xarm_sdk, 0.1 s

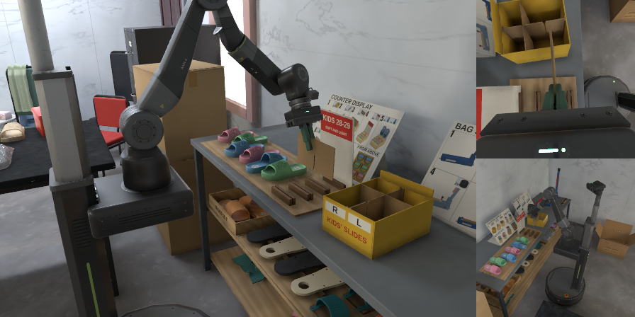R 547 -171 210, 2 -43 -90, -100 -6 0, 2. Base. Camera -128 -1173 621, 37 86 -35, 91 -40 -4
arm.set_servo_cartesian([547.2, -170.6, 209.9, 179.8, -25.4, -86.4])
arm.set_gripper_position(16)
base.move(0.0, 0.0, 0.0)

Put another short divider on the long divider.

arm.set_servo_cartesian([563.3, -220.8, 215.5, 180.2, -25.9, -85.0])
arm.set_gripper_position(1)
base.move(0.0, 0.1, 0.0)
